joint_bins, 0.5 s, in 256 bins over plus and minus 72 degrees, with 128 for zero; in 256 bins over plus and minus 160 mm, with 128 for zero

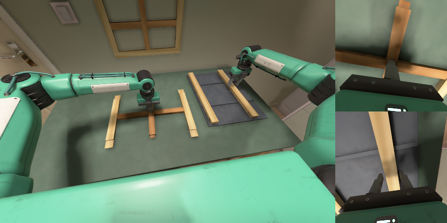R joints 86 58 -94 66 -89 83 -172, 665 -547 848, -1 -1 -100, 1 -100 1, 47. L joints 88 22 -99 101 86 -80 80, 537 26 830, 0 0 -100, 1 -100 0, 0. Torso joints 561. Base. Head -9 53. Camera 124 -12 1344, 60 -9 -80, -15 -99 0

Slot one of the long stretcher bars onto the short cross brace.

129 128 125 128 130 126 128 110 128 128 128 128 128 128 128 0 129 128 128 128 128 128
